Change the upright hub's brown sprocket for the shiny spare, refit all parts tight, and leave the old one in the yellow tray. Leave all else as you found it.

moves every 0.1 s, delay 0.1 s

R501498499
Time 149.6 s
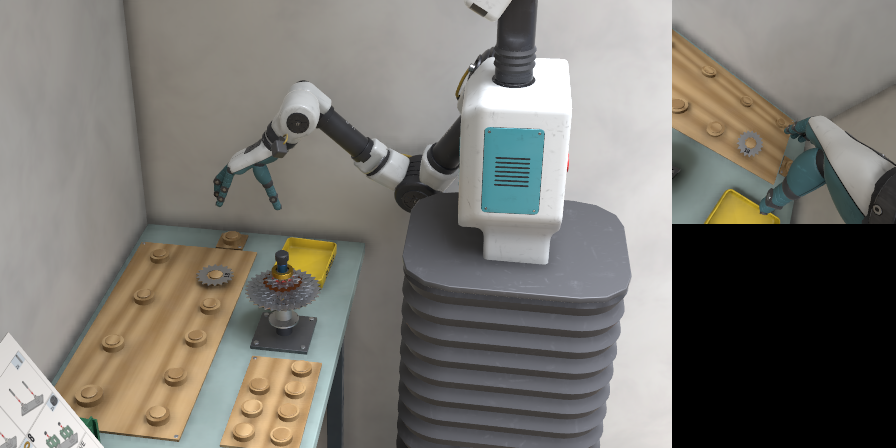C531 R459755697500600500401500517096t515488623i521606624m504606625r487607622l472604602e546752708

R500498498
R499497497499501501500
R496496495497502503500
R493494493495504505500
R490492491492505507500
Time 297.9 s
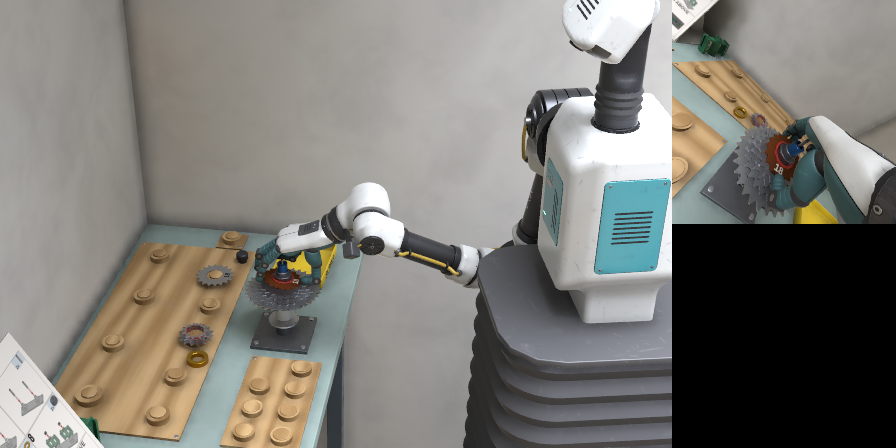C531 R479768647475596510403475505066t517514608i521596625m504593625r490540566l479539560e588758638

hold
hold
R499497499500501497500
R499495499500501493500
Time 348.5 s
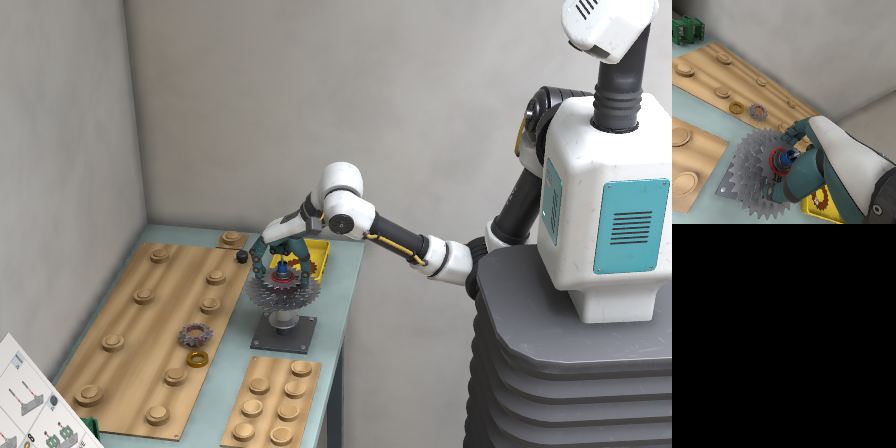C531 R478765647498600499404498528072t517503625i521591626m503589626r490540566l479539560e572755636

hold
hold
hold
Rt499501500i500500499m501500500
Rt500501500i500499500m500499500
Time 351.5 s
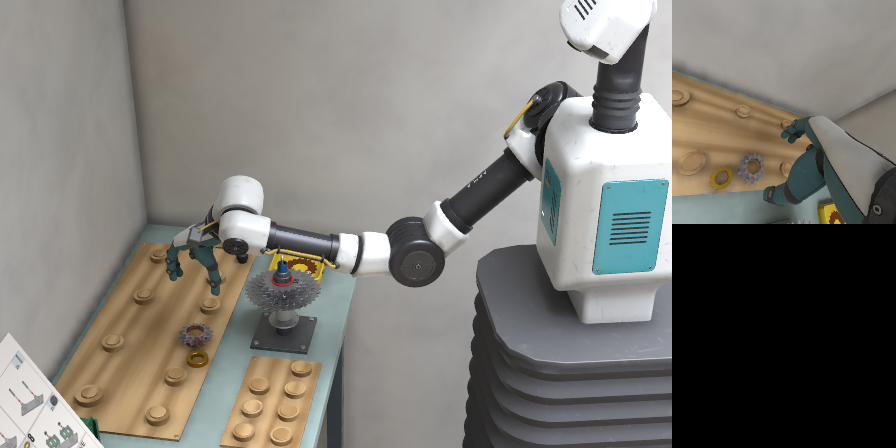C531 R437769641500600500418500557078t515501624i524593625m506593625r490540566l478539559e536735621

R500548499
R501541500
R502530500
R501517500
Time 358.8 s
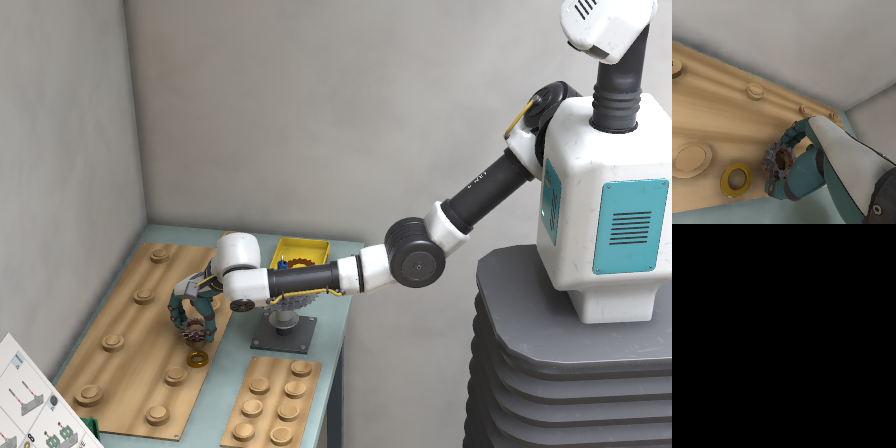C531 R436791641498600500420499560060t516509625i521584625m504583626r490540566l478539559e536735621

hold
R501490499
R501481499
R500470499500499499500
R501465499
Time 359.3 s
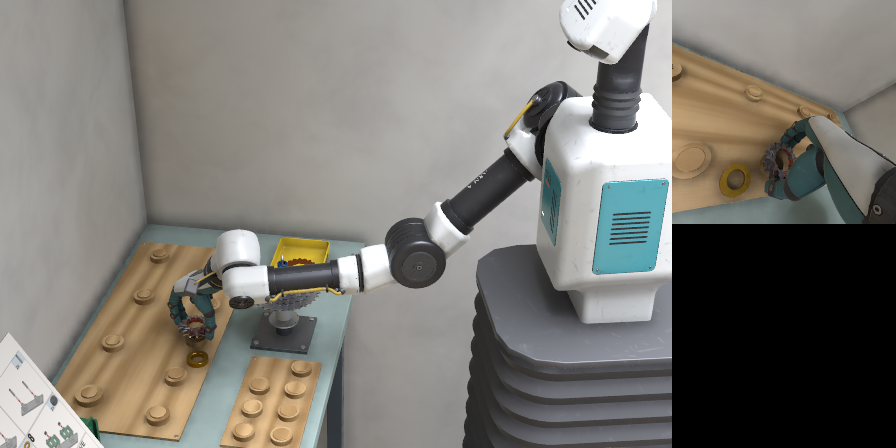C531 R436788641498600500420498560060t516509625i521584625m504583626r490540566l478539559e537736620

R503461500501499499500
R506460500501498499500
R510461500501496499500
R514461501500495500500
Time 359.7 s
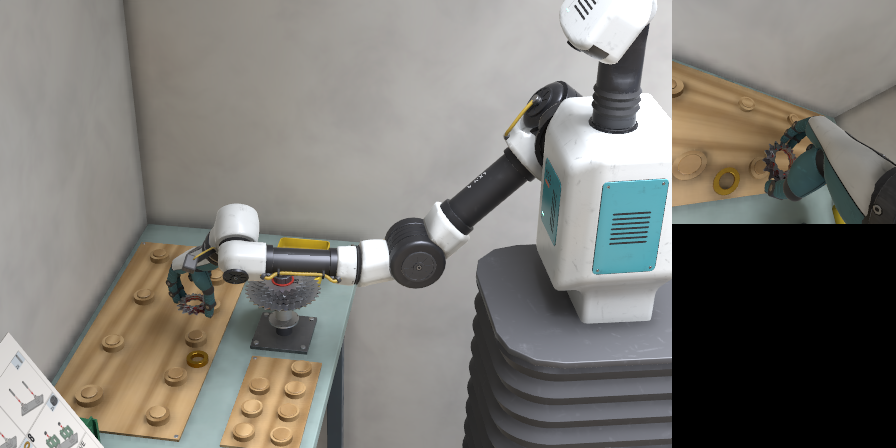C531 R437775641500600501419499559060t516509625i521584625m504583626r490540566l478539559e537736620

R519464502500493500500
R521465503500492500500
R523467503500491499500
R524468503500491499500
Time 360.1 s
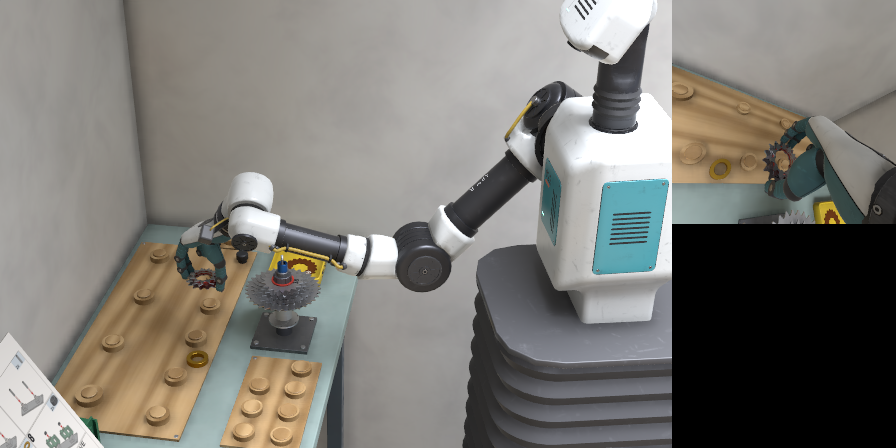C531 R443761642500600501414499552060t516509625i521584625m504583626r490540566l478539559e540739621

R528471503500491500500
R531475503500490500500
R534481504500490500500
R536486505500489499500
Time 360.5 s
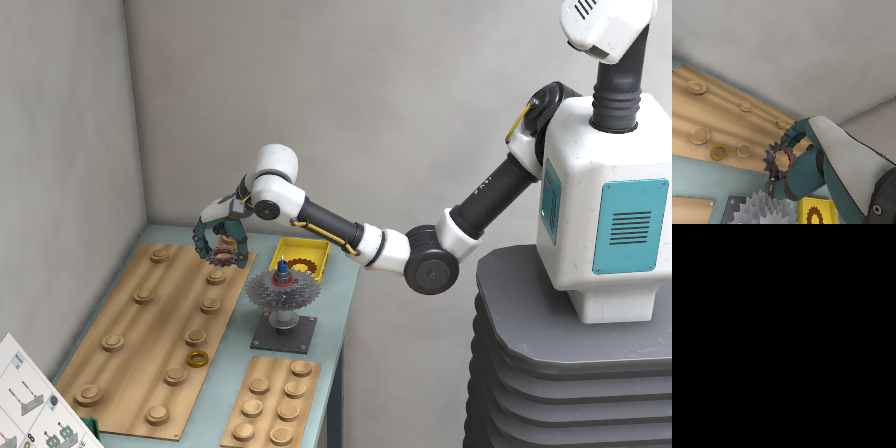C531 R453751643499600501409499541060t516509625i521584625m504583626r490540566l478539559e544742624

R538492505500489500500
R539495505500490500500
R538498505500490500500
R534499504500491499500
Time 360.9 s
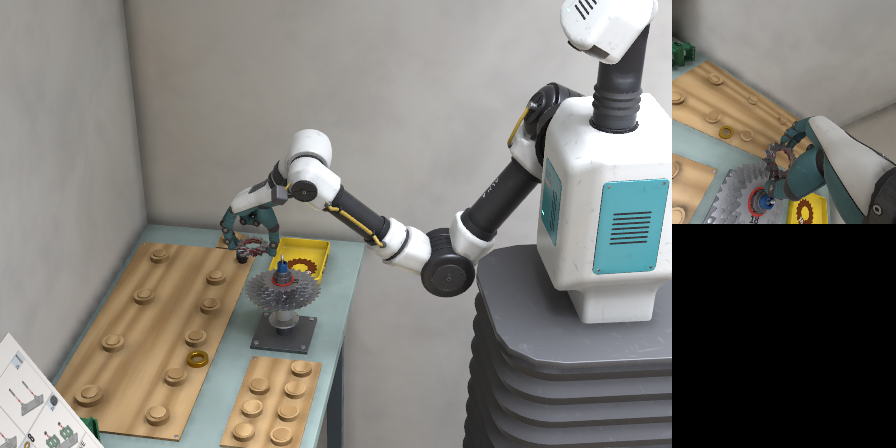C531 R466748645499600501404499528060t517509625i521584625m504583626r490540566l478539559e553748631

R526504503500493499500
R517509501500496500500
R509514500500498500500
R504515499
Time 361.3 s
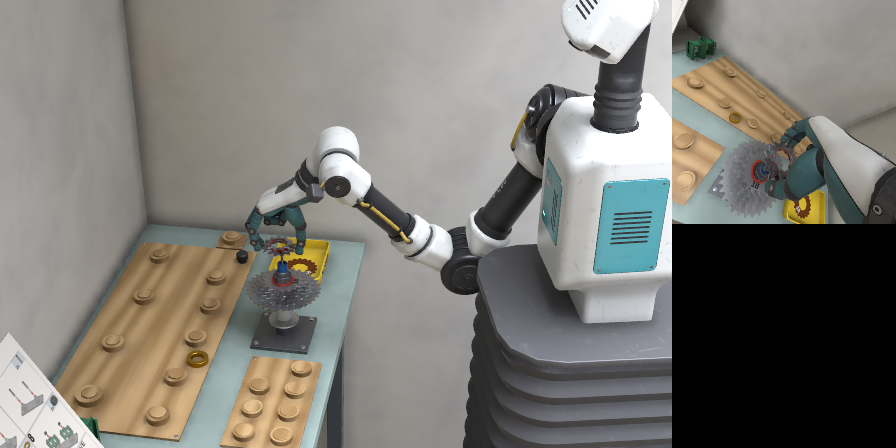C531 R477750647499600501402499519060t516509625i521584625m504583626r490540566l478539559e562752638

R501516499
R500516499
R500516499
R501514499
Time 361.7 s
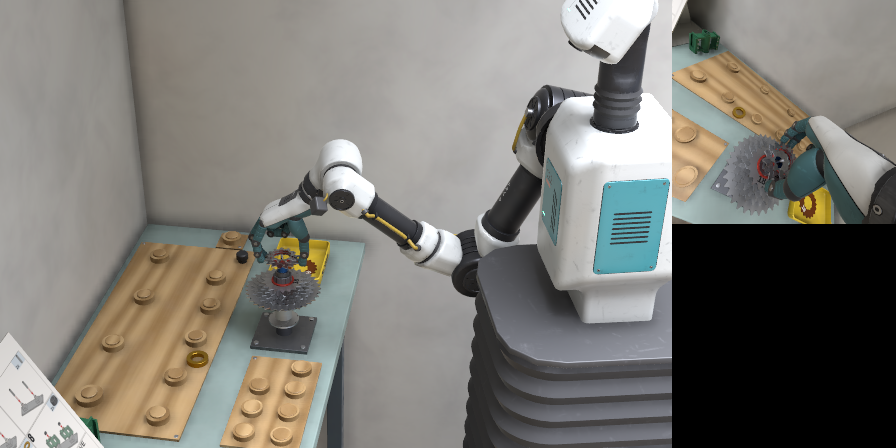C531 R478757647500600501402499518060t516509625i521584625m504583626r490540566l478539559e567754638

R501509499
hold
hold
hold
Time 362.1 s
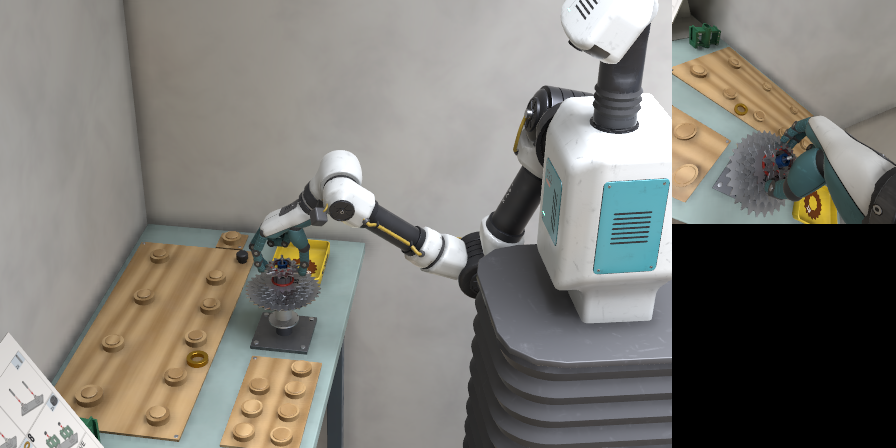C531 R478761647499600501402499518060t516509625i521584625m504583626r490540566l478539559e569754638

R499498501
R498499502
R497499502
R497498501
R497498499
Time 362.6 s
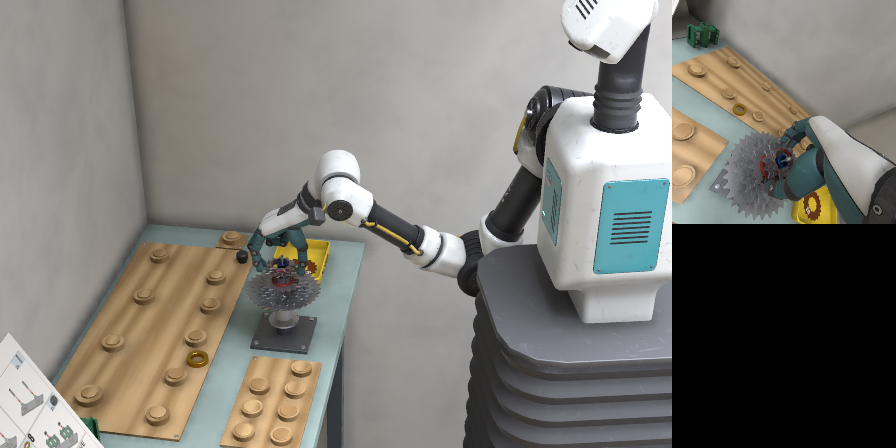C531 R477761648499600501402499518060t516509625i521584625m504583626r490540566l478539559e569754639

R498498496
R500499494
R501498494
R502498495
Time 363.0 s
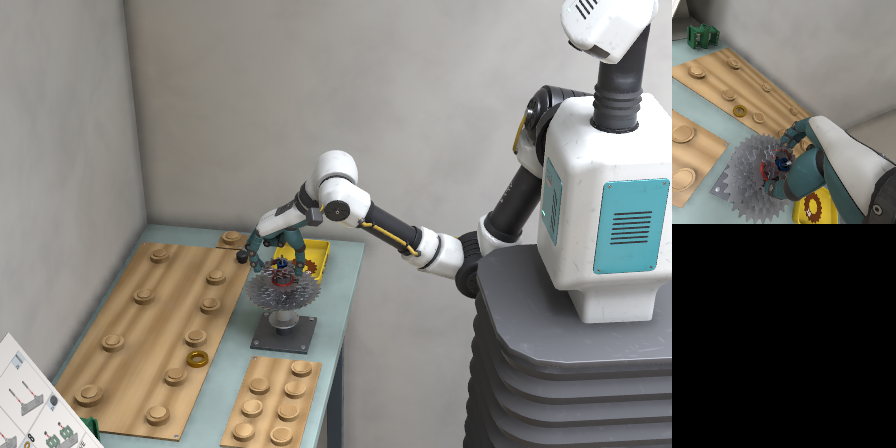C531 R476761647499600501402499518060t517509625i521584625m504583626r490540566l478539559e567754638

R503498495
R504498496
R505499497
R506498498
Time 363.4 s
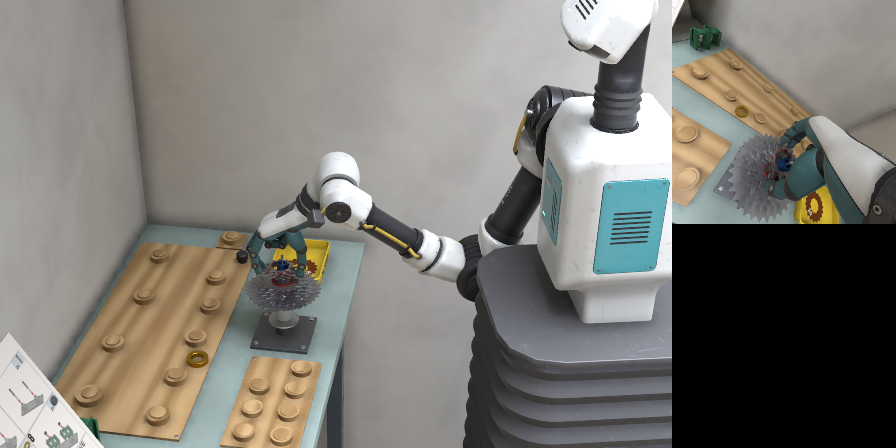C531 R477761646499600501402499518060t517509625i521584625m504583626r490540566l478539559e568754636

R506498499
R505498500
R505498501
R504498502
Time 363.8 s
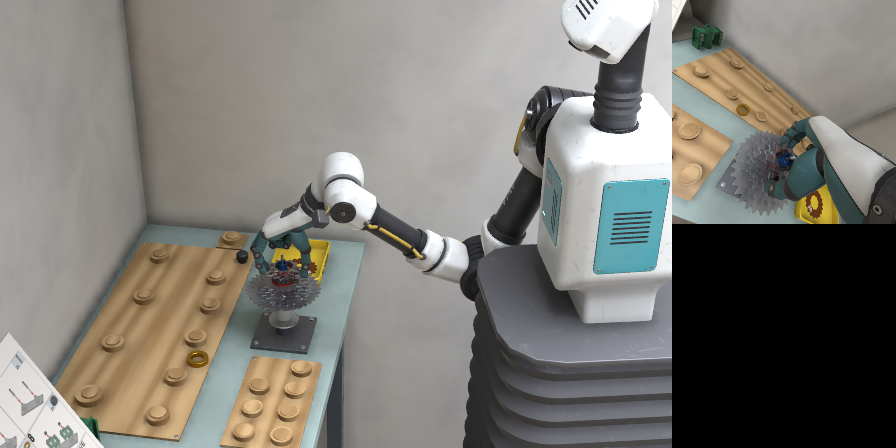C531 R478761646499600501402499518060t517509625i521584625m504583626r490540566l478539559e569755636

R503498503
R502499504
R501499504
R499498504
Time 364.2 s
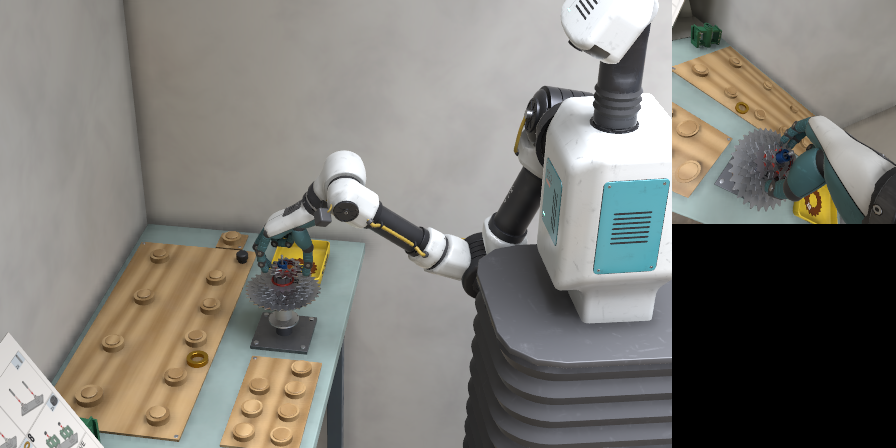C531 R479761647499600501402499518060t517509625i521584625m504583626r490540566l478539559e570755638

R498498503
R497498502
R497498501
R496498500
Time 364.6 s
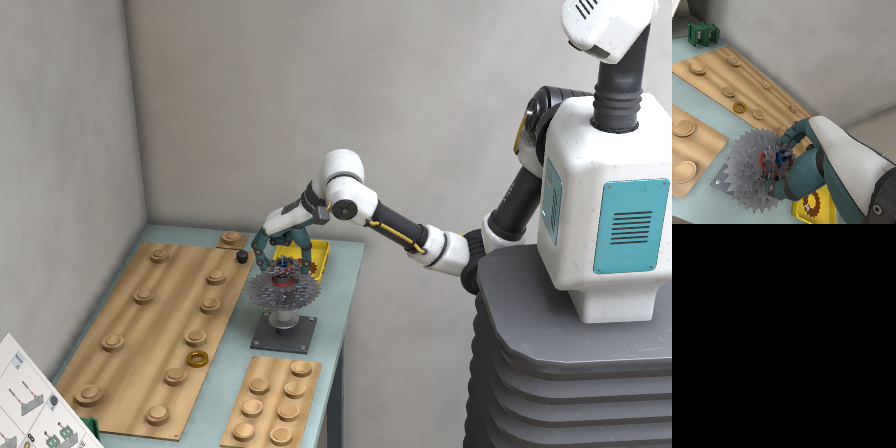C531 R478761649499600501402499518060t517509625i521584625m504583626r490540566l478539559e570754641

R496498499
R496498498
R497498497
R500498496
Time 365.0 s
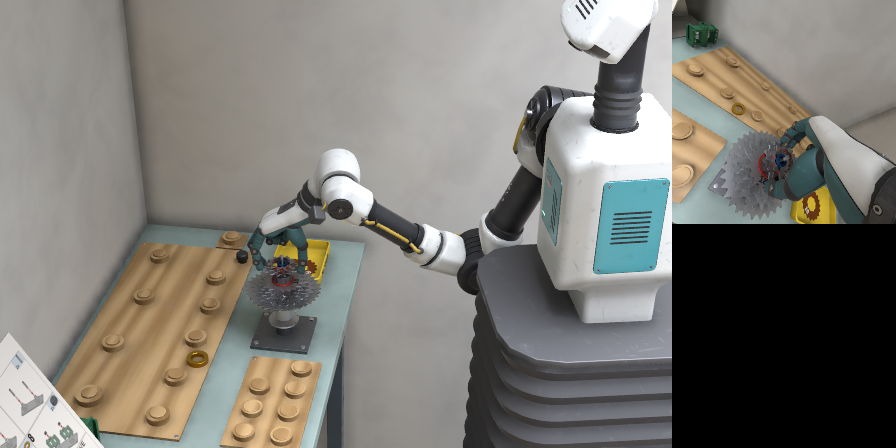C531 R477761649499600501402499518060t517509625i521584625m504583626r490540566l478539559e569754641

R502499495
R504500495
R504501496
R503502498
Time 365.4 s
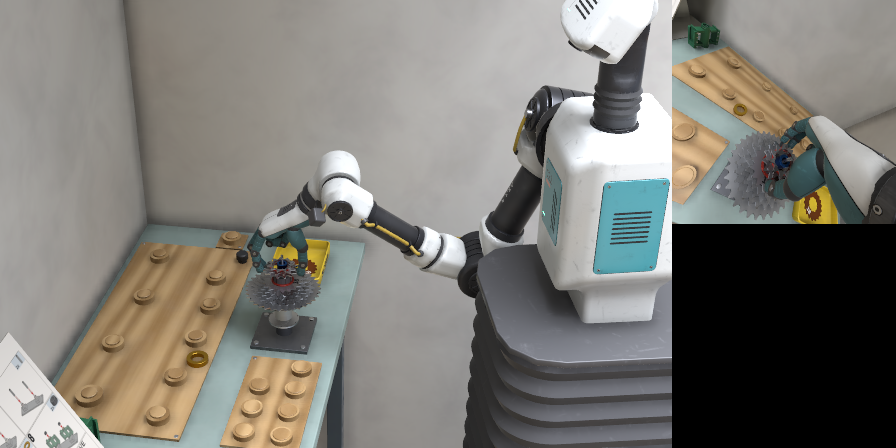C531 R477761647499600501402499518060t517509625i521584625m504583626r490540566l478539559e569754639

R502502499
hold
hold
hold
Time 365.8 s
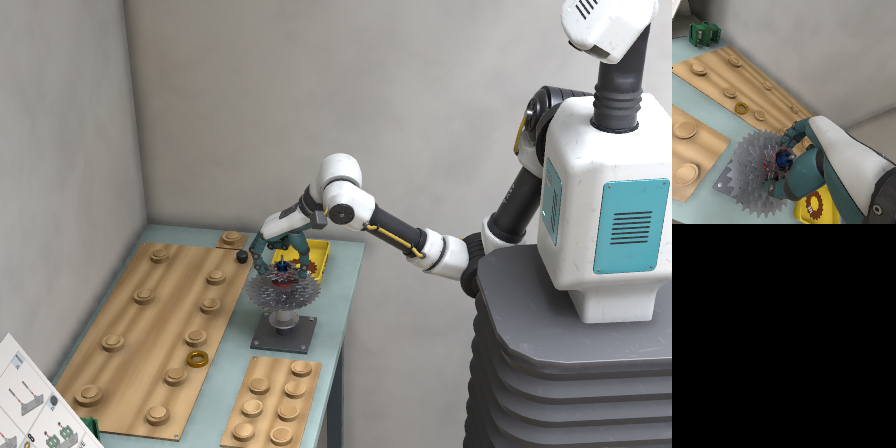C531 R478762647499600501402499518060t517509625i521584625m504583626r490540566l478539559e570755638

R500500499500498500500
R500501499500496500500
hold
R501499498
hold
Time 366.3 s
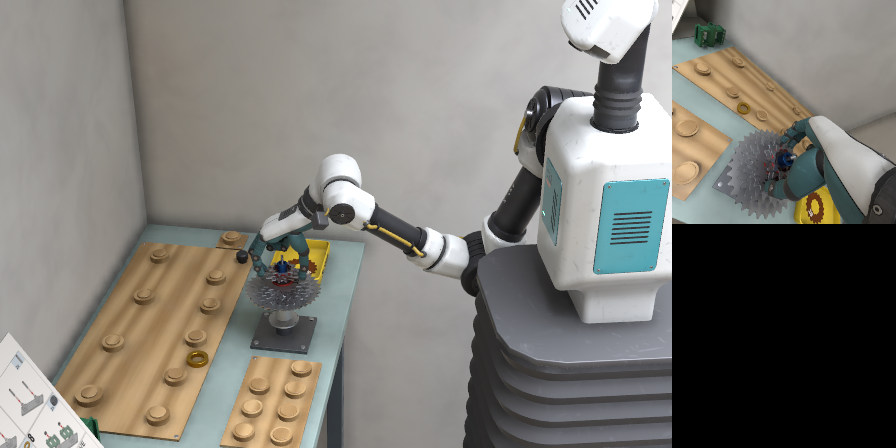C531 R477763647499600501401499515060t517509625i521584625m504583626r490540566l478539559e570754640

R502499498
hold
hold
R501498500
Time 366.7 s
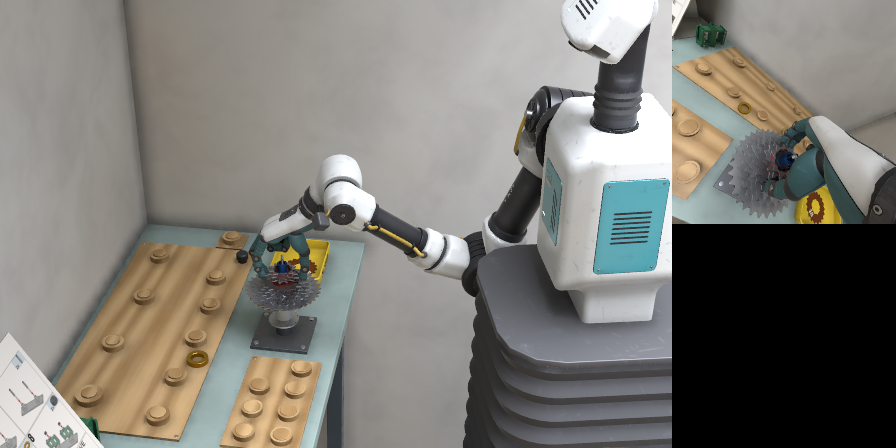C531 R478763647500600501401499515060t517509625i521584625m504583626r490540566l478539559e571755639

hold
R500498500
hold
R499498499
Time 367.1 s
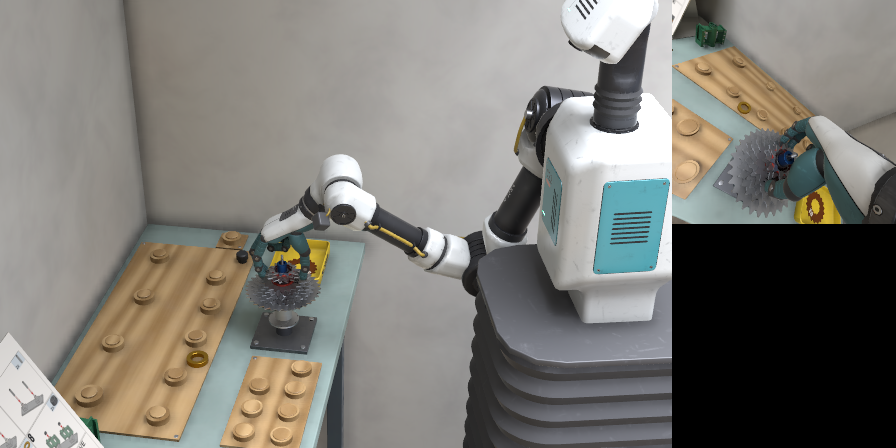C531 R478763647499600501401499515060t517509625i521584625m504583626r490540566l478539559e571754640

hold
R500499498
R501499498
hold
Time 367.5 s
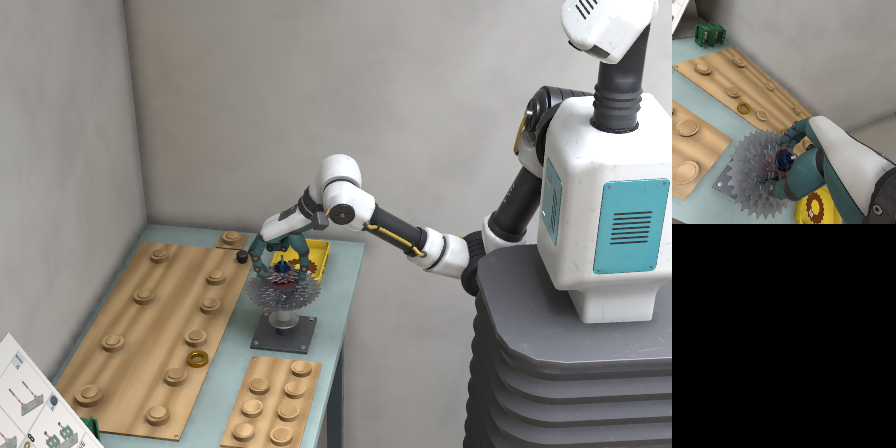C531 R477763647499600501401499515060t517509625i521584625m504583626r490540566l478539559e570754639

R502499499
hold
hold
R501498500
